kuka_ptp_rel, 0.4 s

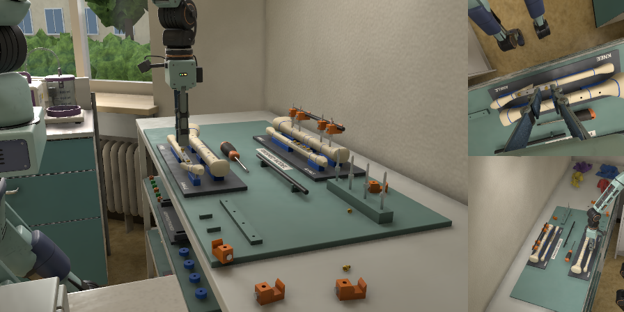R joints 33 29 51 125 -35 41 -134, 409 72 102, 0 0 -100, 7 100 0, 24. Torso joints 348. Base. Camera 190 -914 357, 32 90 -29, 94 -34 0

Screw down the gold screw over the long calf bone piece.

PTP_REL {A1 -1.75, A2 1.32, A3 -1.83, A4 0.44, A5 -1.95, A6 -1.59, A7 1.74}
GRIP(16.5)
